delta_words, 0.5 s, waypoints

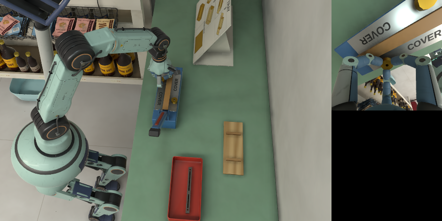R -64 1255 956, 1 100 -2, -92 0 -40, 21, tips 0 -18 132, 17 9 132, -16 9 131. Base. Camera 1334, -3 84 54, 100 4 0

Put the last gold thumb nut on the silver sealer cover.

R down 1 tipaway 1 cw 43 close 15t500502499i493497496m505498498
